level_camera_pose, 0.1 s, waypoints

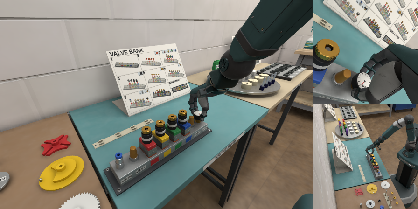R 147 290 460, 5 100 2, -32 -1 95, 33, tips 16 21 124, 22 69 125, 4 69 125. Base. Camera 360, -1 47 88, 100 2 0
R537572365505600502468499595033t500500500i500500500m500500500 B500500500

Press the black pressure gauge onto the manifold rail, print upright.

R537571365505600502468499595082t499475500i500525500m500524500 B499500500
